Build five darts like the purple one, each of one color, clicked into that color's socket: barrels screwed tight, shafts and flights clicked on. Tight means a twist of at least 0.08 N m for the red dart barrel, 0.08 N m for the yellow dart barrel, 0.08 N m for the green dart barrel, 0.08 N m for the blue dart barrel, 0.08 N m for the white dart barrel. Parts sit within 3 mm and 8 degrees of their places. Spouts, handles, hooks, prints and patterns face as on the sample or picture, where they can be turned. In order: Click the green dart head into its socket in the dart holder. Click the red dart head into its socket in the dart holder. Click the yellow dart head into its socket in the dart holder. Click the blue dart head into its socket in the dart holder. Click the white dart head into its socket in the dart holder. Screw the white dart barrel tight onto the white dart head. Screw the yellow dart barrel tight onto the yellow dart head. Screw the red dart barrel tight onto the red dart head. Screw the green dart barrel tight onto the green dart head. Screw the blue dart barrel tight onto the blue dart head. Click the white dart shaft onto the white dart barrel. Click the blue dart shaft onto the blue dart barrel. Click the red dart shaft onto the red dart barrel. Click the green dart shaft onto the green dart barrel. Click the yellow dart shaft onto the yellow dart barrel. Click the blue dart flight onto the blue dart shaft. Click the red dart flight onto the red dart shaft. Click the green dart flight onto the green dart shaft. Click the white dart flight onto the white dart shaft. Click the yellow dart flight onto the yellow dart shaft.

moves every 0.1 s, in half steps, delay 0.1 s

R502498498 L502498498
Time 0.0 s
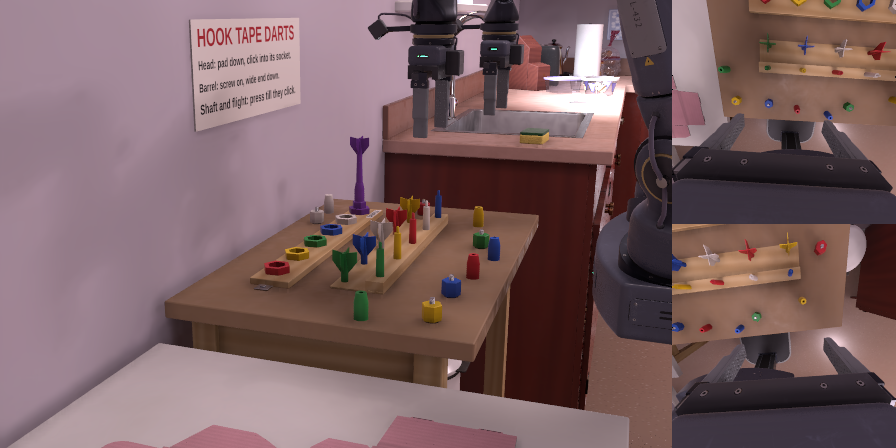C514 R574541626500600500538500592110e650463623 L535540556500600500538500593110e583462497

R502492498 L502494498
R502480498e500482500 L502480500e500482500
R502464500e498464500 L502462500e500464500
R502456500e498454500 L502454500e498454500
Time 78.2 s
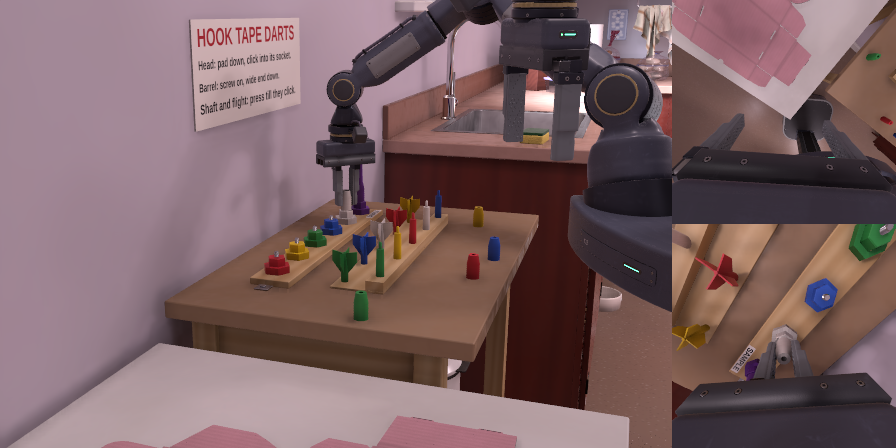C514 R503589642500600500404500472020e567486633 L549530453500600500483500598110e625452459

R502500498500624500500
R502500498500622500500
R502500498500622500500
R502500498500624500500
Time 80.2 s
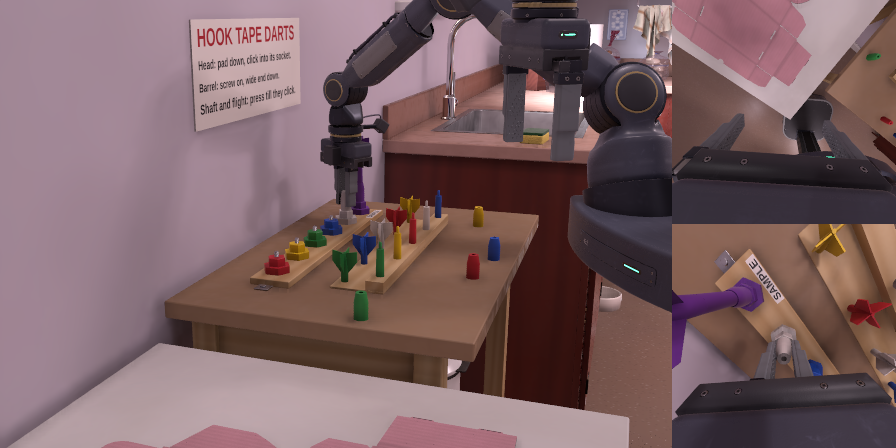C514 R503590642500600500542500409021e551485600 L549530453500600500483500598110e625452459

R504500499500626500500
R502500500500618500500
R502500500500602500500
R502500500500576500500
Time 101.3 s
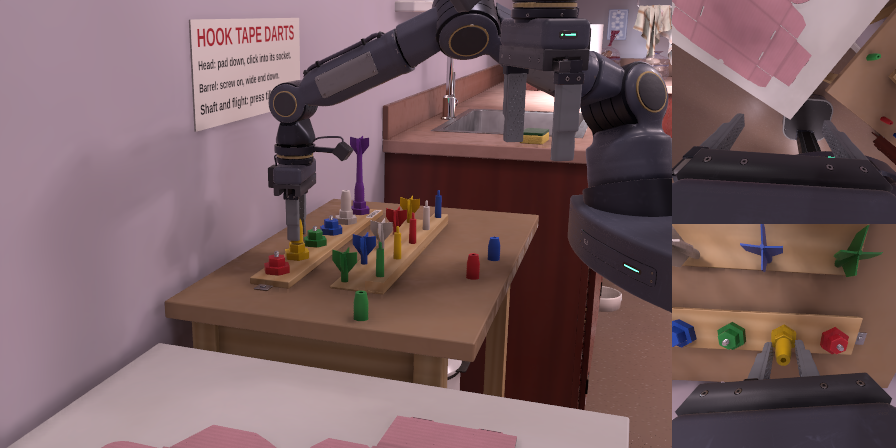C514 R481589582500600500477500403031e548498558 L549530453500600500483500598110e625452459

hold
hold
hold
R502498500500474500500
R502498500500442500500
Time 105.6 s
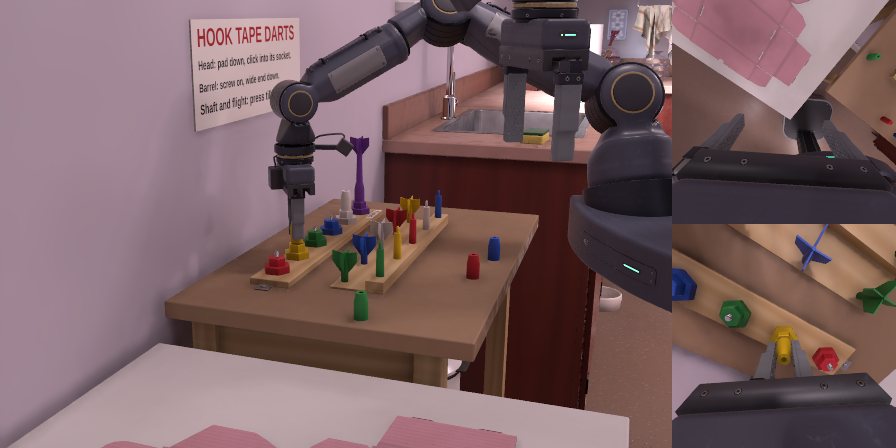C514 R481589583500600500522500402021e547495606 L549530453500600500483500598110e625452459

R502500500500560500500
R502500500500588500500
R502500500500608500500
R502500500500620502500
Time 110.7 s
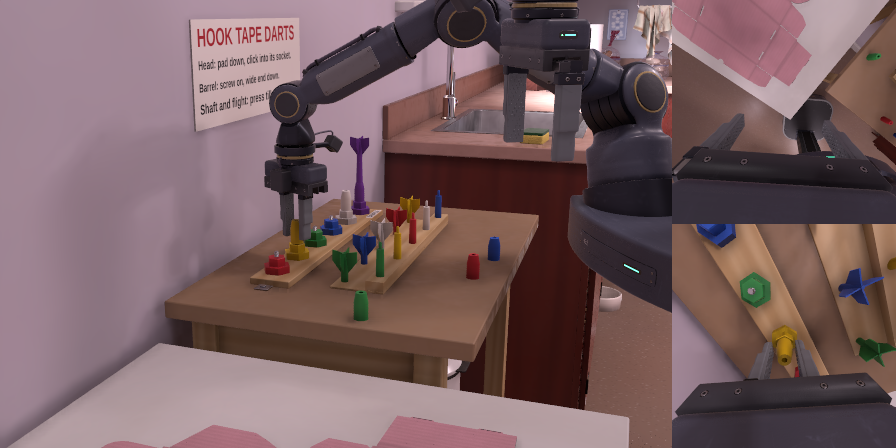C514 R481590583500600500586500448031e547493566 L549530453500600500483500598110e625452459

R502498500498378500500
R502498500500376500500
R502498502500380500500
R502498502500382500500
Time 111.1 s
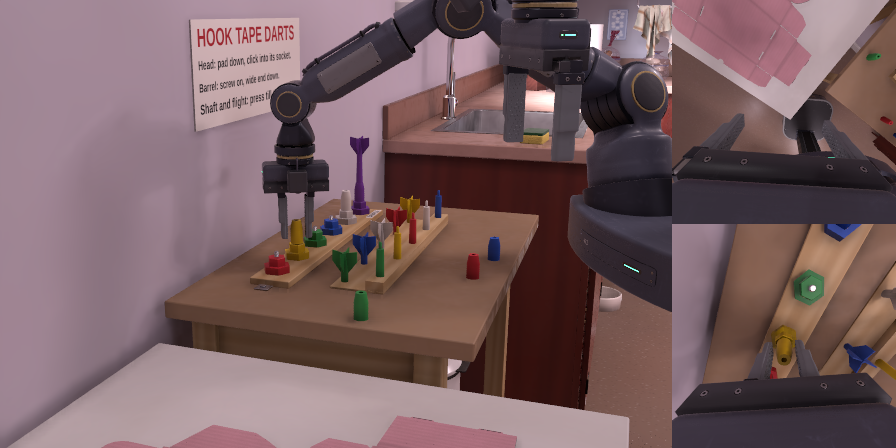C514 R481590583500600500594500535031e547491572 L549530453500600500483500598110e625452459

R502498502500380500500
R502500500500378500500
R502500500500380500500
R502498502500380500500e498500527
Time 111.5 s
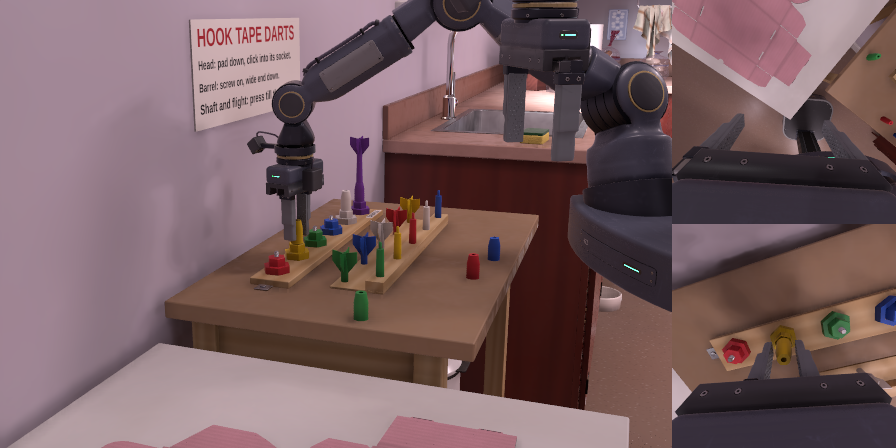C514 R481590583500600500531500595031e547489580 L549530453500600500483500598110e625452459

R502498500500380500500
R502498500500378500500
R502498502500380500500
R502498502500378500500
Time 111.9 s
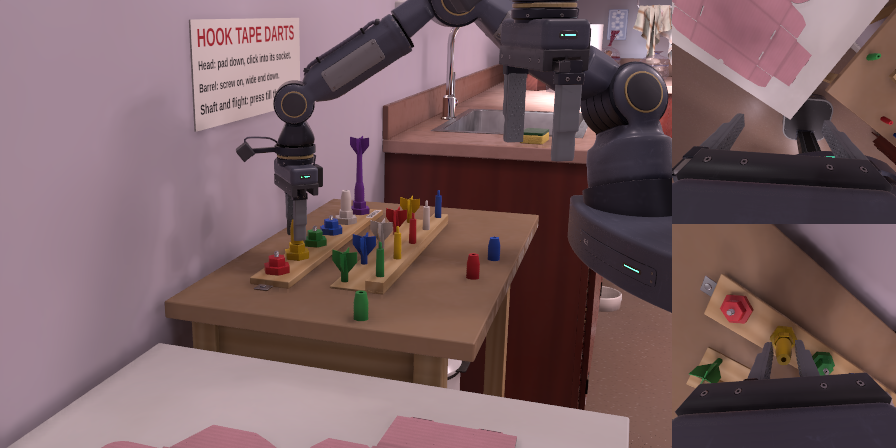C514 R481589583500600500457500590031e547489584 L549530453500600500483500598110e625452459

R502498500500378500500
R502498500500380500500
R502498500500380500500
R502498500500380500500
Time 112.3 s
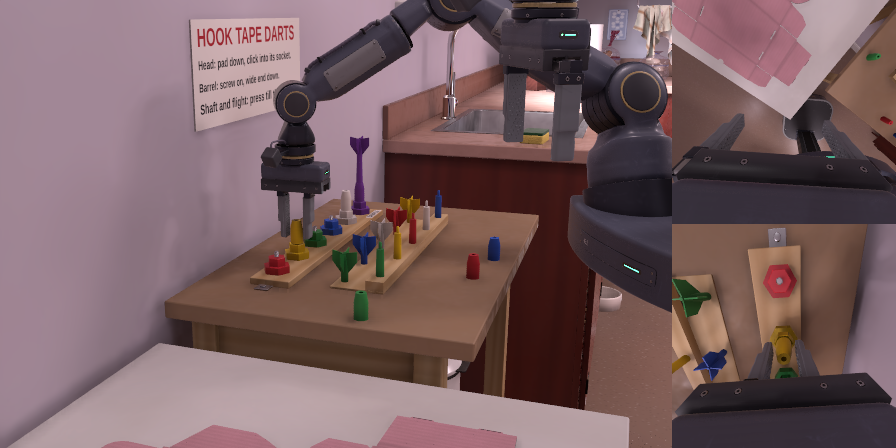C514 R481589583500600500403500522031e547489592 L549530453500600500483500598110e625452459

R502500502500380500500
R502500502500378500500
R502498500500376500500
R502498500500380500500e499510518
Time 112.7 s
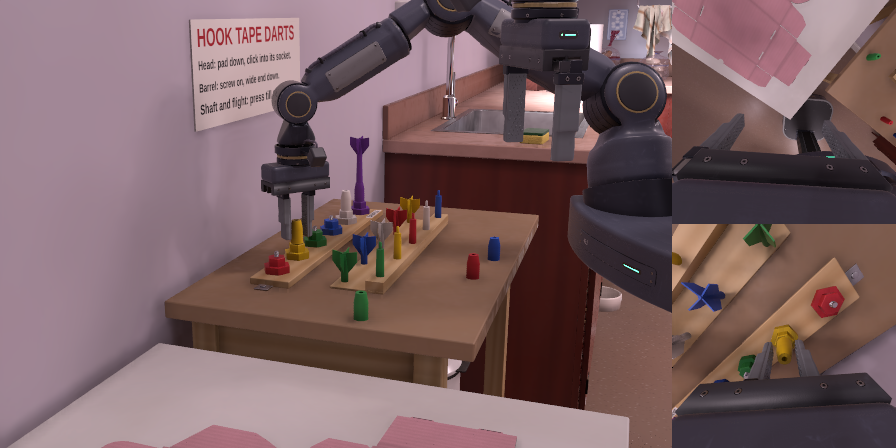C514 R481590583500600500422500438031e547491598 L549530453500600500483500598110e625452459

R502500500500382500500
R502500500500382500469
R502498502500402500500
R502498500498426500500e498516525
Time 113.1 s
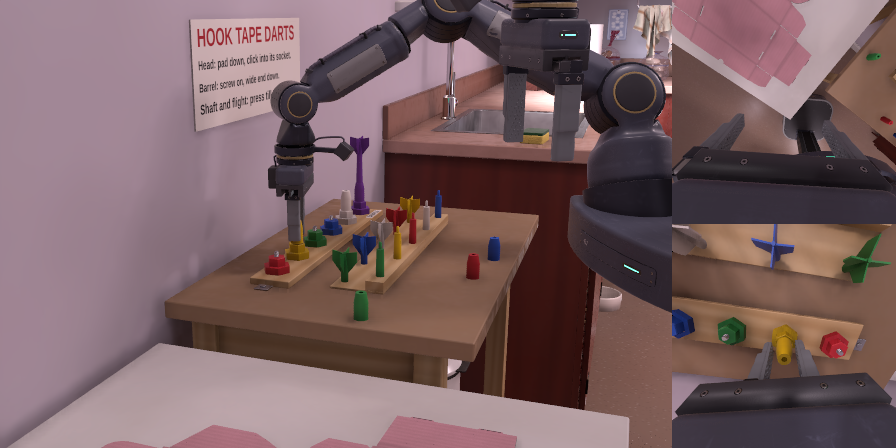C514 R481590583500600501503501400031e547494604 L549530453500600500483500598110e625452459

R502498500498458500500
R502498502500486500500
hold
hold
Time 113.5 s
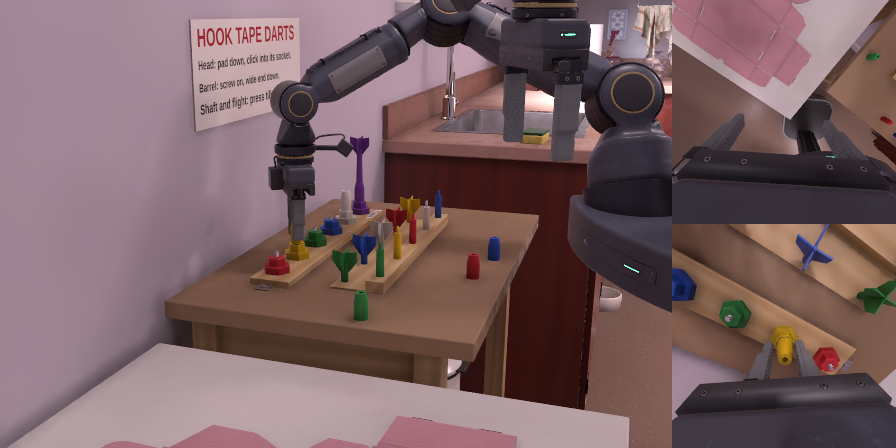C514 R481590583500600500522500402028e547495606 L549530453500600500483500598110e625452459

hold
hold
hold
R502500502500528500500
R502500502500558500500
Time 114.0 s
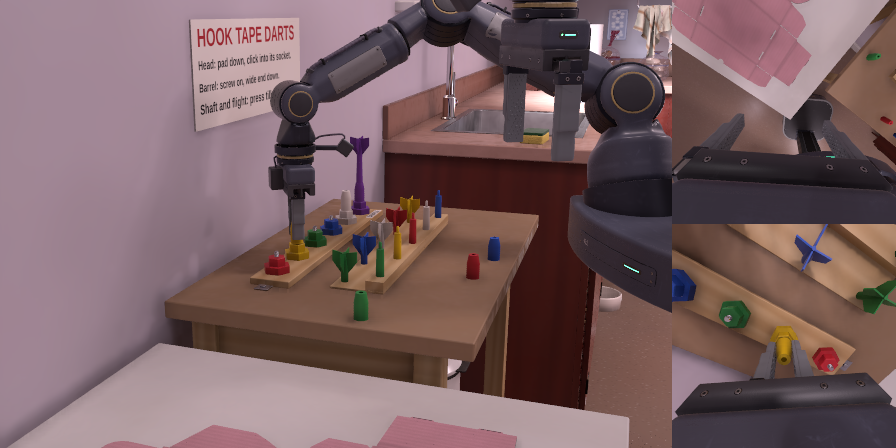C514 R481590583500600500520500402021e547495606 L549530453500600500483500598110e625452459

R502500502500588500500
R502500500500608500500
R502500500500620500500
R502500502500620500500
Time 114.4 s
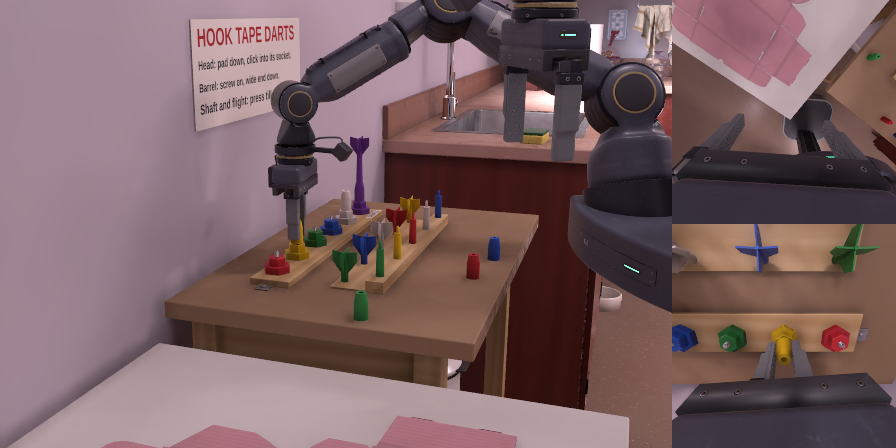C514 R481590583500600500463500407021e547493603 L549530453500600500483500598110e625452459

R502500502500620500500
R502500502500622500500
R502500502500622500500
R502500502502624500500
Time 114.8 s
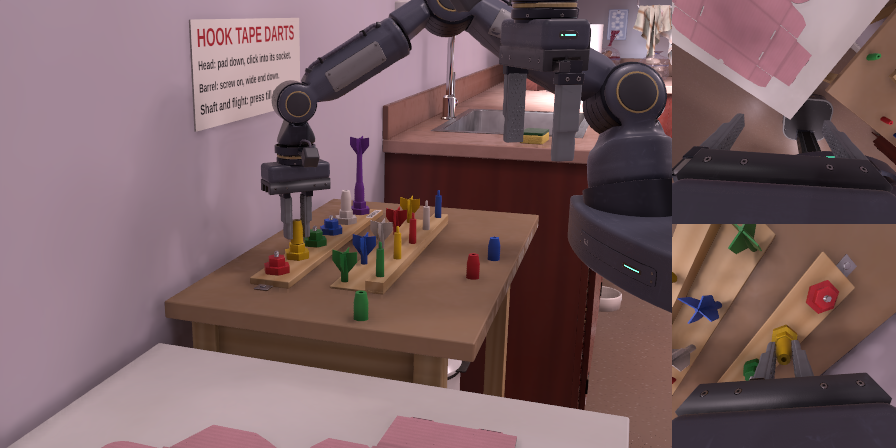C514 R481590583500600500402500481021e547491596 L549530453500600500483500598110e625452459

R502500502502620500500
R502500502500620500500
R502500502500624500500
R502500502502620500500
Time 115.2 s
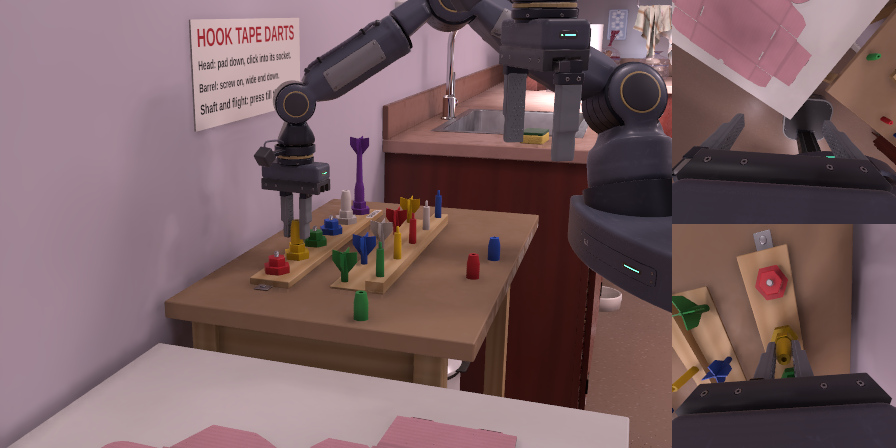C514 R481590583500600499417500556021e547490591 L549530453500600500483500598110e625452459

R502500502502622500500
R502500502502620500500
R502500502502620500500
R502500502502622500500
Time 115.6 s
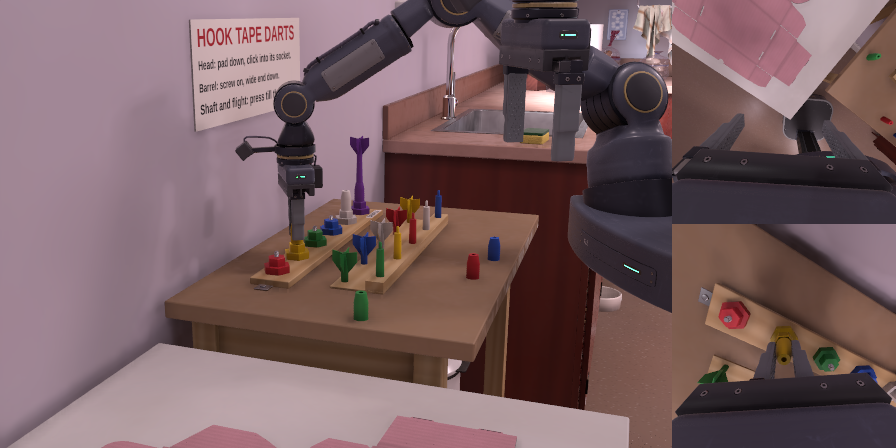C514 R481590583500600499491501600021e547489585 L549530453500600500483500598110e625452459

R502500502502622500500
R502500502502620500500
R502500502502620500500
R502500502502622500500
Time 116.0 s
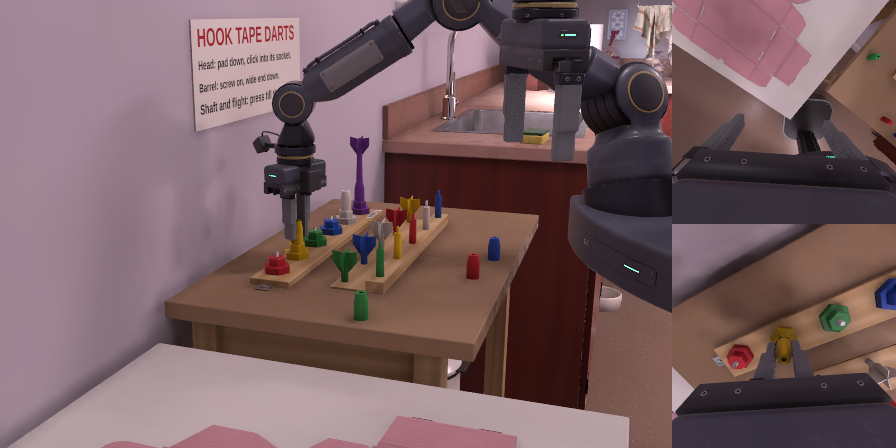C514 R481590583500600500572500570021e547489578 L549530453500600500483500598110e625452459

R502500502502620500500
R502500502500618500500
R502500502500620500500
R502500502502624500500
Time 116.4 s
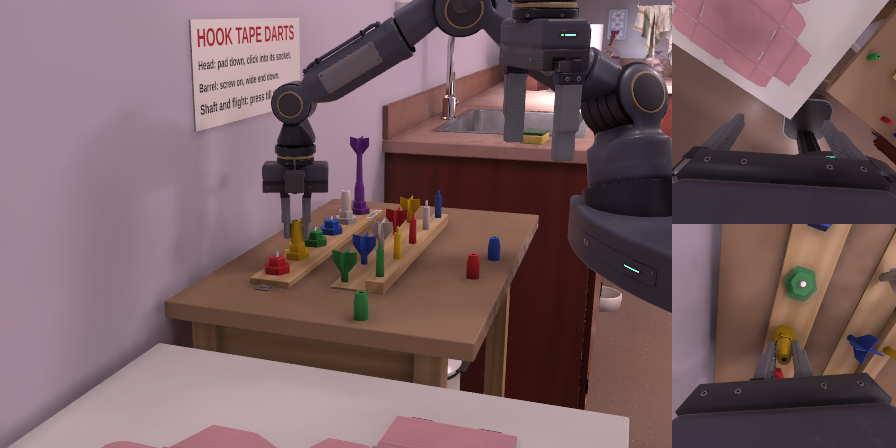C514 R481590583500600500599500489021e547491572 L549530453500600500483500598110e625452459

R502500502502620500500
R502500502500620500500
R500500500500622500500
R500500502500620500500
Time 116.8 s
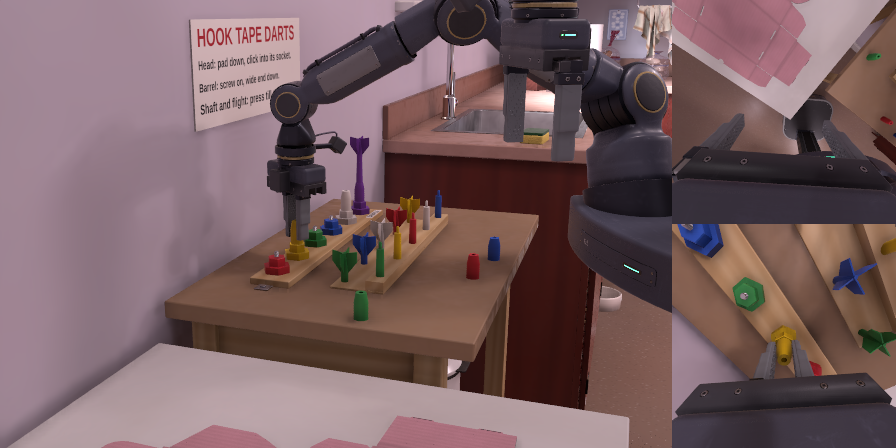C514 R481590583500600500554500416021e548494565 L549530453500600500483500598110e625452459

R500500502500602500500
R502500502500578500500e501524467
R502500502500544502500
hold
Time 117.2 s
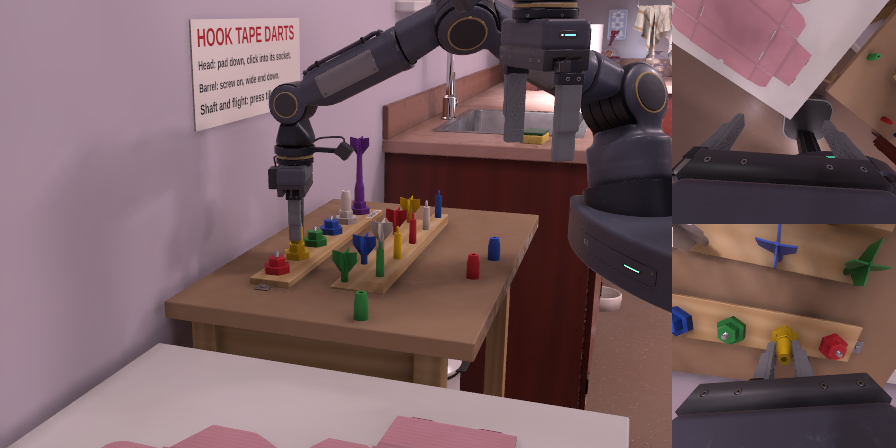C514 R481590583500600500480500402021e548498558 L549530453500600500483500598110e625452459

R502500502500504500500
hold
hold
R502500502500502500517
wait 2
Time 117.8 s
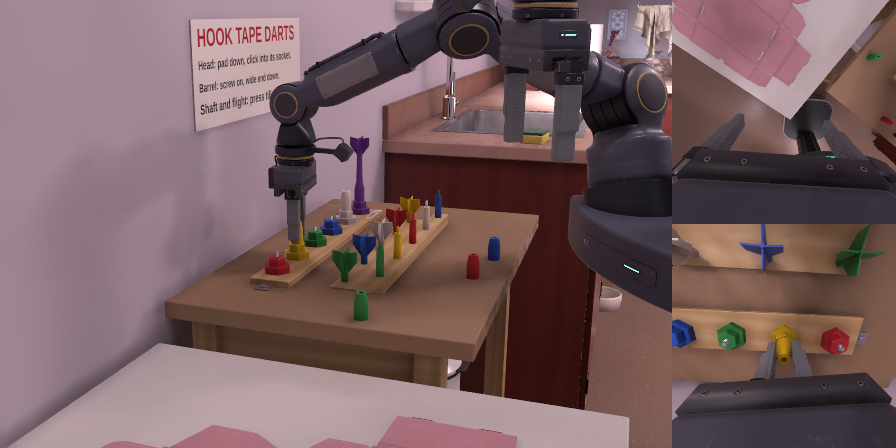C514 R481590583500600500478500402020e548498558 L549530453500600500483500598110e625452459

hold
hold
hold
hold
R500494500
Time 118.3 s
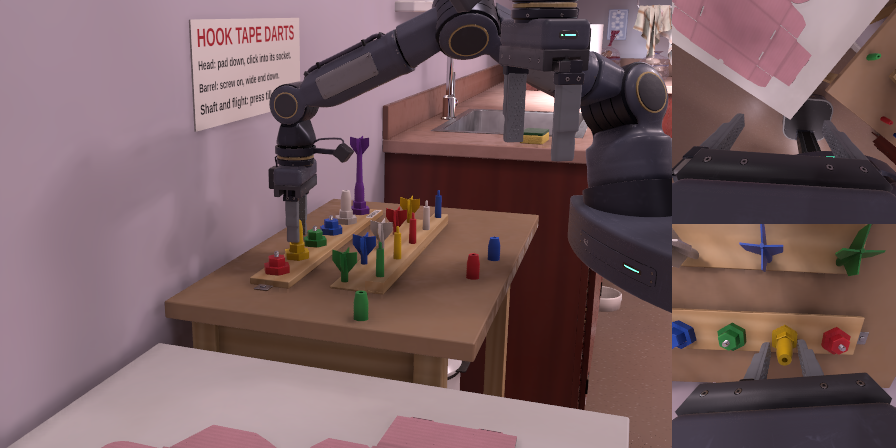C514 R481590583500600500477500403037e548498558 L549530453500600500483500598110e625452459

R500486502500494500500
R502476502500472500500
R502466500500448500500
R506454499500420500500e512470510
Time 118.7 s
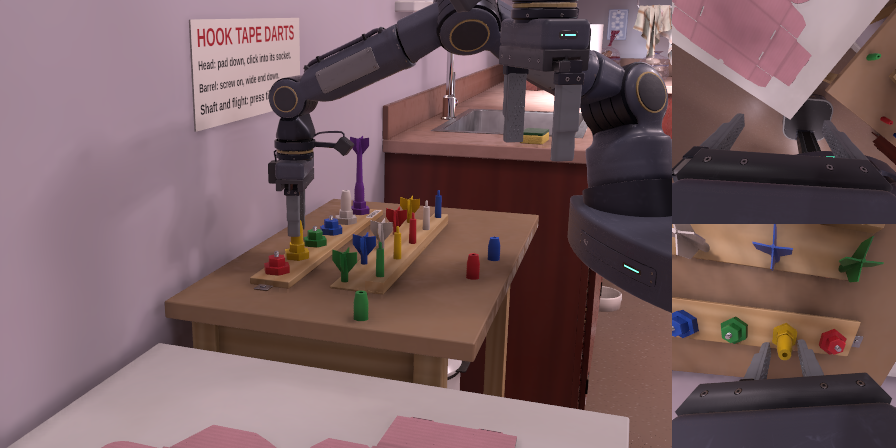C514 R481586583500600500497500400037e549495559 L549530453500600500483500598110e625452459

R512446498500400500500
R531448493500390500500
R553454487500386500500
R578462479500384500500
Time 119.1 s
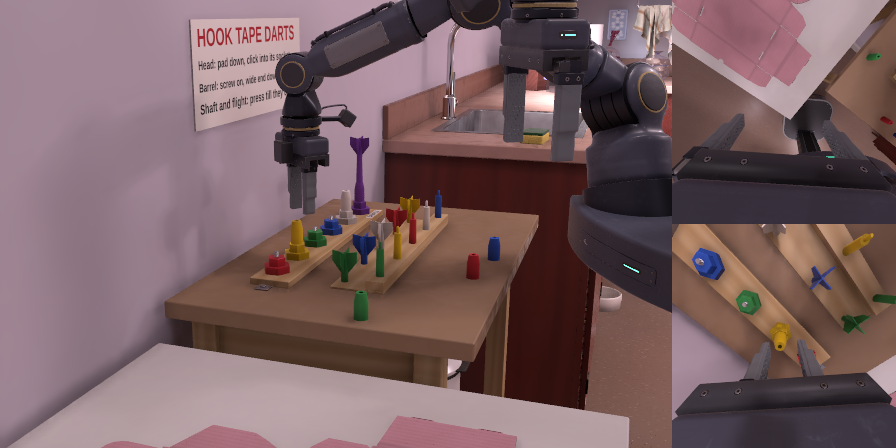C514 R487575581500600500567500426037e555483562 L549530453500600500483500598110e625452459

R595472474500386500500
R603486473500388500500
R607498472500386500500
R609510472500386498500
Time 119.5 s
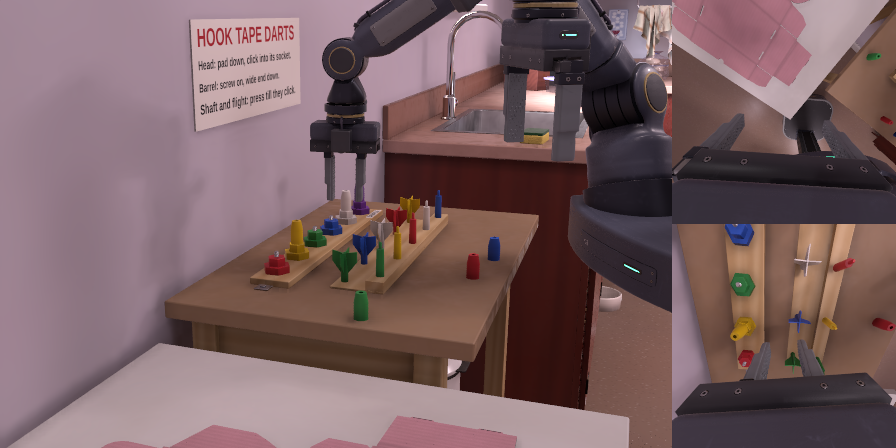C514 R508572575499600500600501502037e570466567 L549530453500600500483500598110e625452459

R607520472502388498500
R607532472502388500500
R607540472500388500500
R609548472500386498500
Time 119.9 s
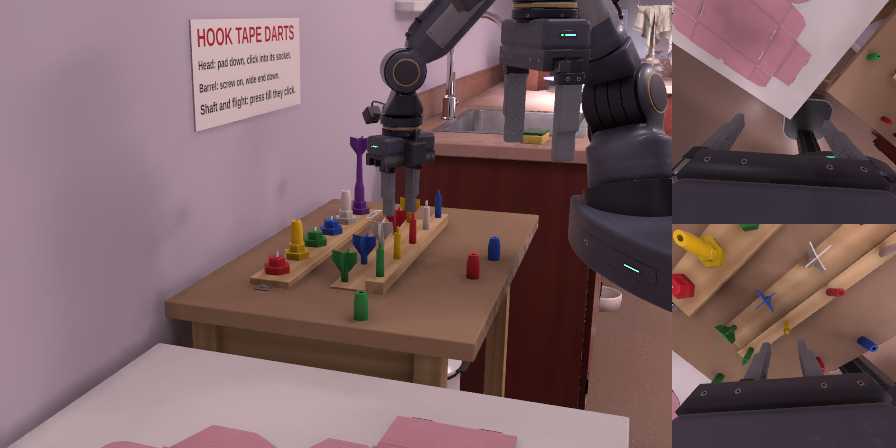C514 R531579569499600500565500576037e579458575 L549530453500600500483500598110e625452459

R605548473500390498500
R595544474500390498500
R580534479500396500500
R559522486500418500500
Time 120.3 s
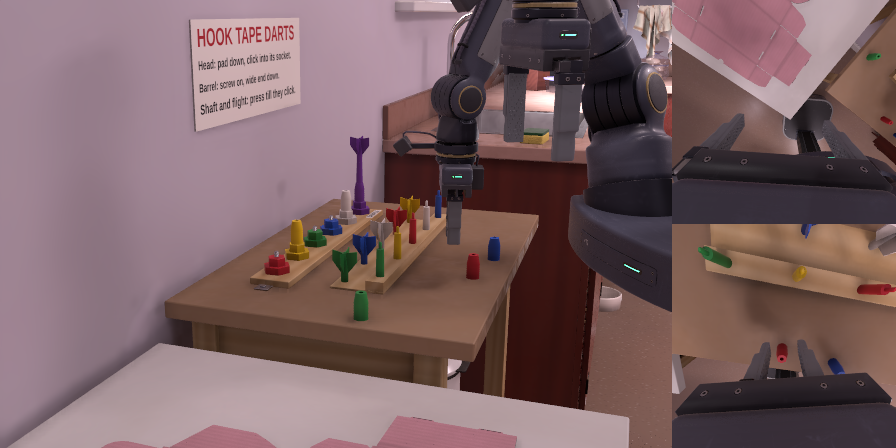C514 R550588563499600500491500600037e579458577 L549530453500600500483500598110e625452459

R537512492500448498500
R516506497500476498500
hold
R502498502500500500500
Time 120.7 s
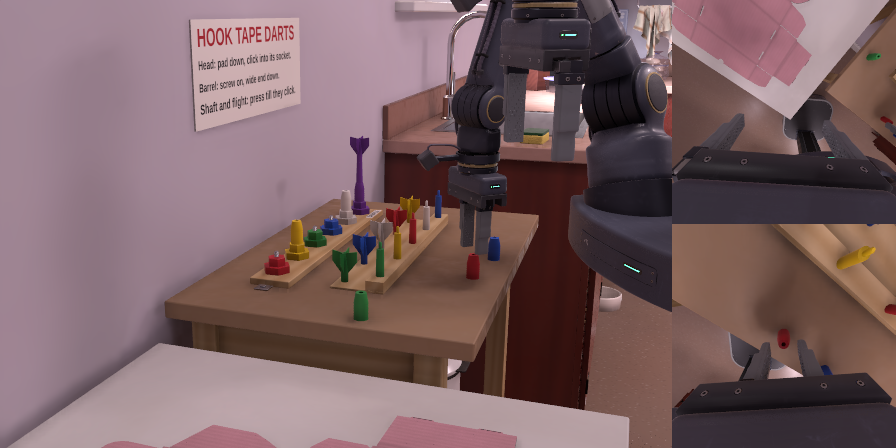C514 R555590562500600500466500594037e579458578 L549530453500600500483500598110e625452459

hold
R502502502
R500518500
R500534500
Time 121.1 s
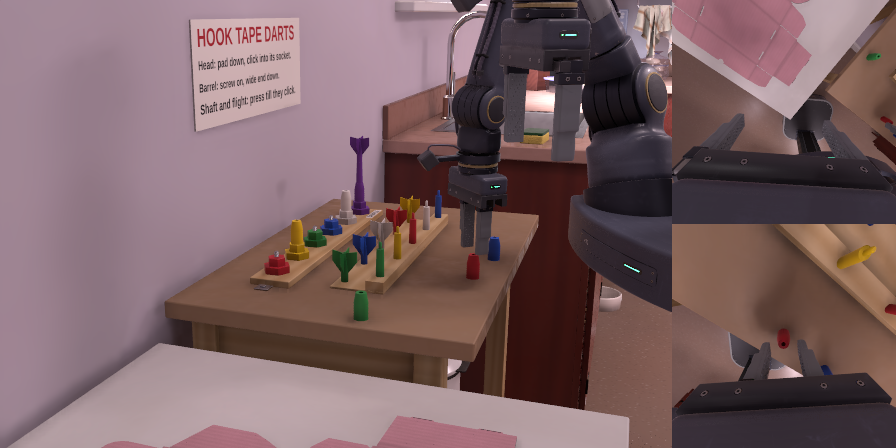C514 R555591562500600500467500594037e577459577 L549530453500600500483500598110e625452459

R500540500
R502538500500500500463
R502524500
R502510500
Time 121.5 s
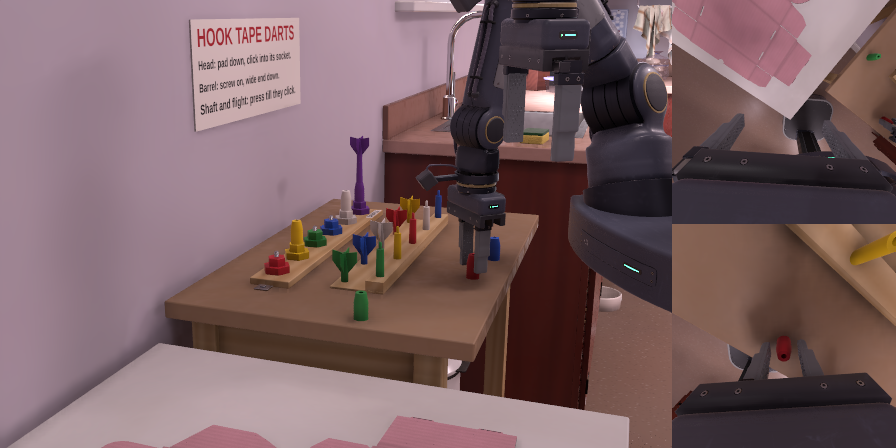C514 R555599562500600500467500594037e571464572 L549530453500600500483500598110e625452459

hold
hold
R500500502
hold
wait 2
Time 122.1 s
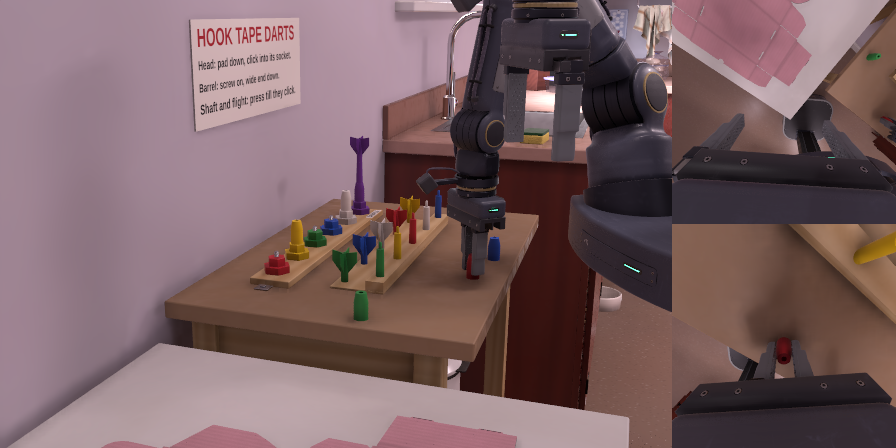C514 R555599562500600500467500594021e570465572 L549530453500600500483500598110e625452459

R502496502
R500490502500494500500
R488482502500470500500
R468474501498444500500
R437464500498416500500
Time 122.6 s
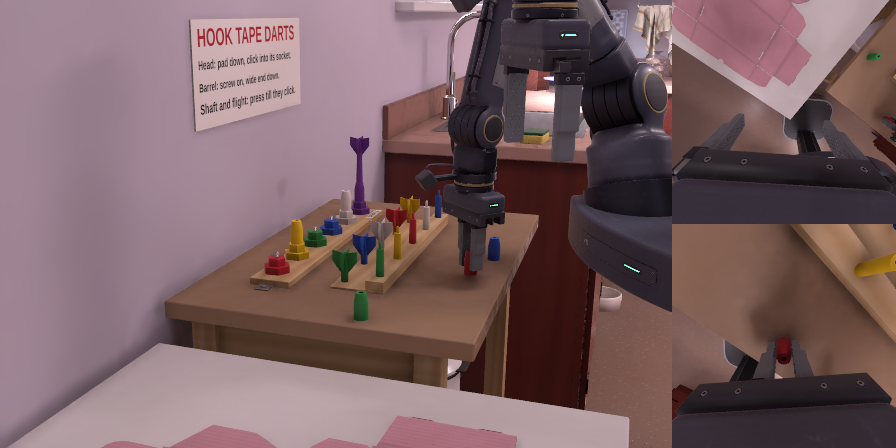C514 R551596562500600500447500585021e571463577 L549530453500600500483500598110e625452459

R411458502500396500500
R391452502500386502500
R385452503500386502500e475524557
R383456501500384502500e467532544
